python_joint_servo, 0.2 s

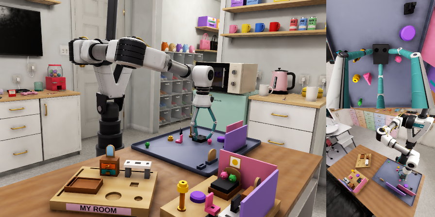R joints 97 10 -103 101 88 -77 121, 533 115 23, 0 1 -100, 87 -50 0, 54, tips 0 -33 199, 29 18 199, -28 17 199. Torso joints 267. Base. Camera 1124 -841 374, -64 74 -20, 75 66 3
arm.servo_j([1.698, 0.166, -1.795, 1.760, 1.538, -1.346, 2.119])
arm.gripper.move(0.054)
arm.move_thumb(0.000, -0.033, 0.199)
arm.move_index(0.029, 0.018, 0.199)
arm.move_middle(-0.028, 0.017, 0.199)
torso.move(0.267)
base.move(0.000, 0.000, 0.000)

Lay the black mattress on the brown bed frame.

arm.servo_j([1.721, 0.189, -1.775, 1.782, 1.562, -1.365, 2.069])
arm.gripper.move(0.039)
arm.move_thumb(0.000, -0.025, 0.197)
arm.move_index(0.019, 0.011, 0.197)
arm.move_middle(-0.019, 0.011, 0.197)
